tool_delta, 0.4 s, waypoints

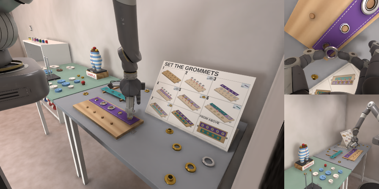R -47 382 637, 0 100 0, 3 0 100, 33, tips 0 -30 158, 30 106 170, 0 27 160, -30 105 171. Camera 435, 1 41 91, 100 -1 0

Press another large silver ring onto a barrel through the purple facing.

R558532507500501523485t500502499i500500500m500496499r500500499
